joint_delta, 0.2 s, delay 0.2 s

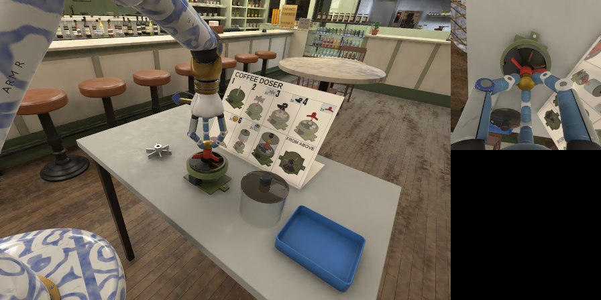R joints -12 32 13 88 -8 60 25, 536 177 957, 1 0 -100, 100 2 1, 23, tips 0 -20 146, 18 10 147, -16 10 146. Torso joints 506. Base. Camera 220 -279 1280, 55 65 -53, 78 -62 4

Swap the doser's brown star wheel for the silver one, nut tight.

R589518630499418515059485t500515493i480485488m519491489 B500500500
